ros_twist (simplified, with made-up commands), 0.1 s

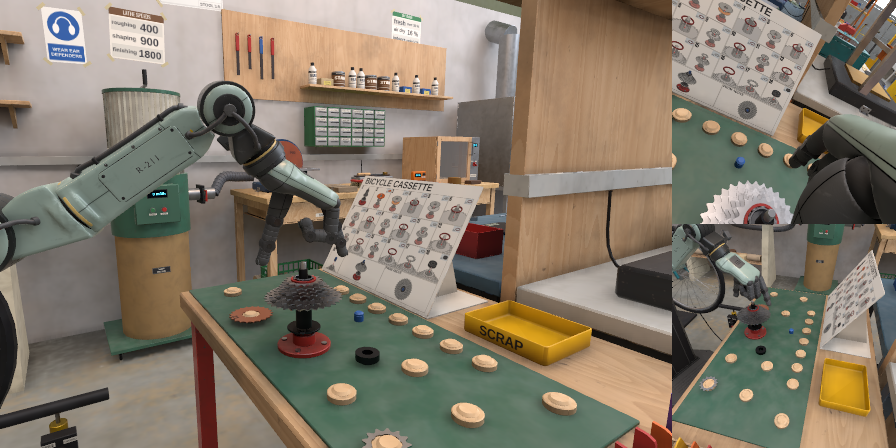R 598 56 169, 0 13 -99, 100 9 1, 83, tips 20 -13 148, 20 126 148, 8 52 89, -13 48 80. Base. Camera 456 -625 340, 27 95 -18, 96 -28 0

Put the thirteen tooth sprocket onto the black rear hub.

twist: {linear: {x: 0.002, y: -0.011, z: 0.030}, angular: {x: 0.00, y: 0.00, z: 0.00}}
gripper: {position: 0.081}
thumb: {thumb_x: -0.006, thumb_y: 0.013, thumb_z: 0.004}
index: {index_x: -0.006, index_y: -0.042, index_z: 0.010}
middle: {middle_x: 0.000, middle_y: 0.000, middle_z: 0.000}
ring: {ring_x: 0.000, ring_y: 0.000, ring_z: 0.000}
cmd_vel: {linear: {x: 0.000, y: 0.000}, angular: {z: 0.00}}
